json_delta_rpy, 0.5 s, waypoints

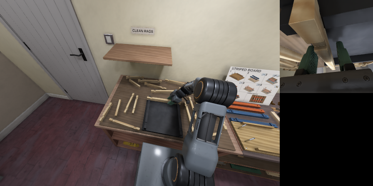R 541 25 869, 0 44 -90, -100 -1 0, 42. Base. Camera 17 182 1506, 66 13 -74, 20 -98 0

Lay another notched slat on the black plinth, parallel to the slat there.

{"arm": {"position": {"x": -1.9, "y": -22.7, "z": 47.4}, "rotation": {"roll": -3.3, "pitch": 4.4, "yaw": -9.8}}, "base": {"forward": 0.2, "left": 0.0, "turn_left": 0.0}}
